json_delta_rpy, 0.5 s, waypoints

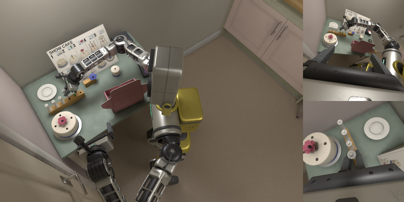R 600 -270 125, 56 18 -81, 31 -95 1, 14. L 347 139 496, 17 -80 -57, -92 -33 19, 110. Base. Camera 172 458 1360, -6 -45 -89, -99 10 2

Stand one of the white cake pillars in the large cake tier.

{"right": {"position": {"x": 9.7, "y": 13.2, "z": 67.1}, "rotation": {"roll": 0.0, "pitch": 0.0, "yaw": -13.7}, "grip": 0.09}, "left": {"position": {"x": 0.0, "y": 0.1, "z": 0.0}}, "base": {"forward": -0.1, "left": 0.0, "turn_left": 0.0}}
